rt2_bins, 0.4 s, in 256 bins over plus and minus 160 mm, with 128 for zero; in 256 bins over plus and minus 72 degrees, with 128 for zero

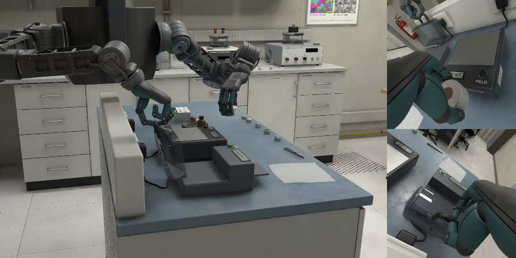R 516 -18 178, 1 -1 -100, 22 98 0, 0, tips 18 36 105, 19 56 108, 6 45 62, -11 43 56. L 287 345 142, 2 -2 -100, -51 86 -2, 47, tips 15 -14 124, 21 -77 125, 3 -77 125, -12 -71 122. Base. Camera 1574 -416 494, -87 42 -27, 43 90 0

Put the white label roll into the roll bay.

0 128 128 128 128 128 128 255 128 128 128 128 128 128 128 128 128 128 128 128 178 80 128 128 128 123 168 128 128 128 128 128 128 128 128 128 128 128 128 128 128 128
